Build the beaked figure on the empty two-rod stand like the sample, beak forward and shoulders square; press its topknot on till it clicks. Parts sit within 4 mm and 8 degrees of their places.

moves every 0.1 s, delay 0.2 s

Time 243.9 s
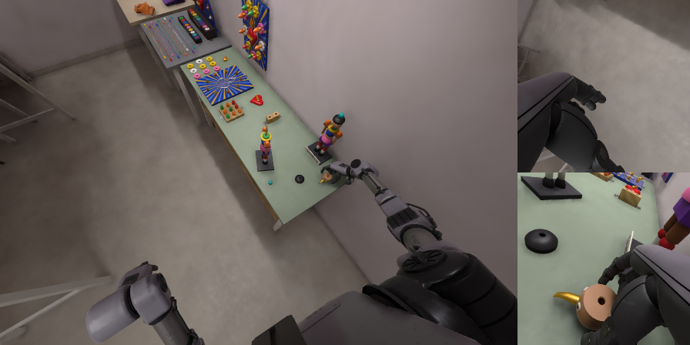C566 R597726345483598488449501586043t515507624i524585626m505544574r489540566l473538559e610632265 L412665222492590457542464417096t515512623i526395624m505394625r484394622l460398603e466652168 E472566

Rt500505500i499495500
hold
Ri499495500
Rt500503500i499495500
Ri499495500
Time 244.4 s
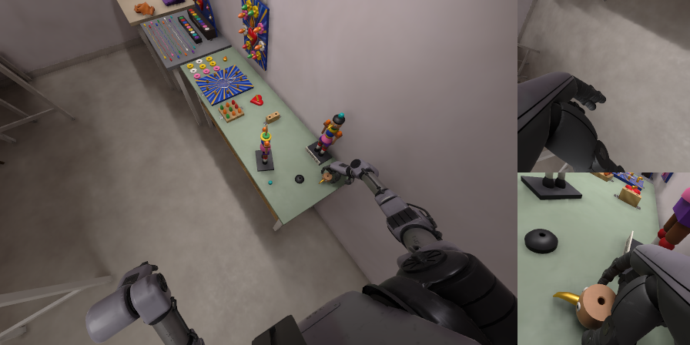C566 R597726345483598488449501586037t515510624i524582626m505544574r489540566l473538559e610632265 L412665222492590457542464417096t515512623i526395624m505394625r484394622l460398603e466652168 E472566

Rt500503500i499495500
Rt500503500i499494500
Ri500496499
Rt501511499i499489498m500500498r500500498l500500498
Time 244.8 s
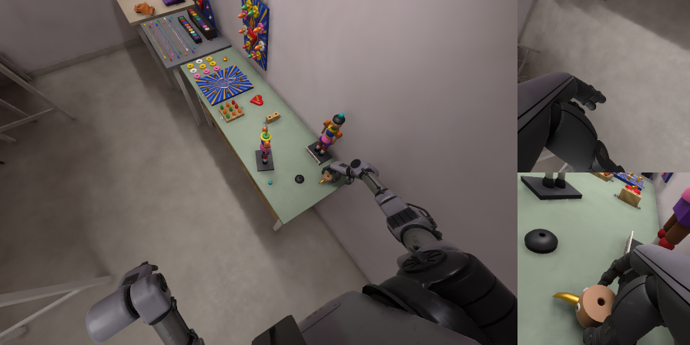C566 R597726345483598488449501586032t515513624i523576626m505544574r489540566l473538559e610632265 L412665222492590457542464417096t515512623i526395624m505394625r484394622l460398603e466652168 E472566

Rt502519497i499482495m500500497r500500497
Rt502521497i499481496m500500497l500500497
R500498500t502522496i498480495m500500497r500500497
R498490501m500500497r500500497l500500498
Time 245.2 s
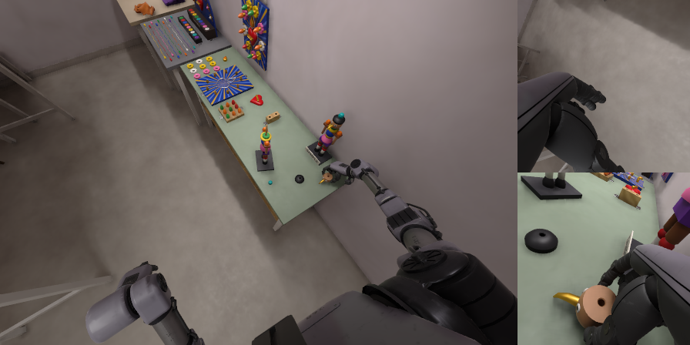C566 R597726345483598488449501586030t514514624i523574625m505544572r489540563l473538558e610632265 L412665222492590457542464417096t515512623i526395624m505394625r484394622l460398603e466652168 E472566

R496479502m500500497l500500498
R489468504500503500500m500500497r500500497l500500498
R480461507500505500500
R474457508500505500500t504521497m500500497r500501497l500501498
